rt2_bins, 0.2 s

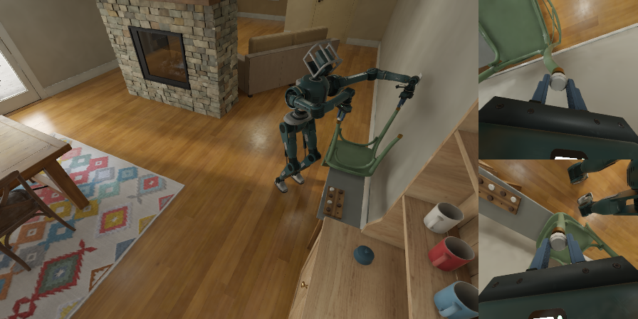R 342 7 1093, 0 0 -100, -98 20 0, 33. L 466 592 1093, 0 0 -100, -2 100 0, 33. Base. Camera 1199 -1406 2033, -63 37 -69, 51 86 0

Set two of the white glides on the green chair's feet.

0 128 128 125 128 128 128 204 128 128 125 128 128 128 205 128 128 128
